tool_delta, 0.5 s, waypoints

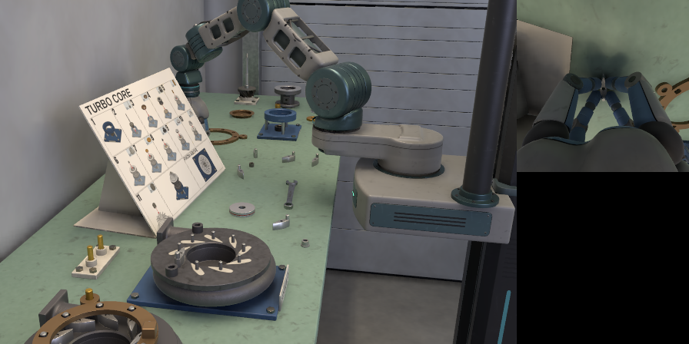R -185 534 1581, 0 100 0, 71 0 70, 16, tips 0 -16 158, 18 0 157, 0 20 157, -17 0 157. Base. Camera 555, 0 35 94, 100 -1 0

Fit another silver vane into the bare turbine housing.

R493507450500500489484t500511494i484500492m500485492r513500493 B500500499
